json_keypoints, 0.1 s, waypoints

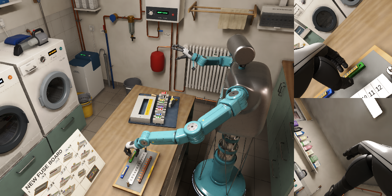R 529 -257 1294, 97 -11 -22, 25 32 91, 96, tips 15 -12 123, 21 106 124, 4 106 125. L 589 493 907, 0 0 -100, -100 1 0, 27, tips 15 -24 125, 21 -66 126, 4 -66 125. Base. Camera 137 1313 2014, 31 -75 -58, -93 -36 -3
{"right": {"points": [412.7, -243.4, 1321.0, 514.5, -275.6, 1241.3, 543.3, -238.6, 1347.4], "thumb": [15.1, -12.1, 123.1], "index": [21.2, 105.7, 124.2], "middle": [4.1, 106.4, 125.3]}, "left": {"points": [588.8, 493.1, 1027.3, 565.6, 493.5, 907.3, 612.4, 493.1, 907.3], "thumb": [14.8, -23.9, 124.6], "index": [21.0, -65.9, 125.6], "middle": [3.7, -65.5, 125.2]}, "base": [0.0, 0.0, 0.000]}

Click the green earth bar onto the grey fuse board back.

{"right": {"points": [413.1, -244.1, 1322.3, 514.5, -274.8, 1241.5, 543.8, -238.1, 1347.6], "thumb": [15.0, -12.0, 123.1], "index": [21.2, 105.6, 124.3], "middle": [4.0, 106.3, 125.3]}, "left": {"points": [571.9, 493.4, 1021.9, 549.9, 493.7, 902.0, 593.0, 493.2, 901.8], "thumb": [15.0, -27.2, 124.3], "index": [21.7, -65.7, 125.5], "middle": [3.5, -65.6, 125.2]}, "base": [-0.1, -0.3, 0.000]}
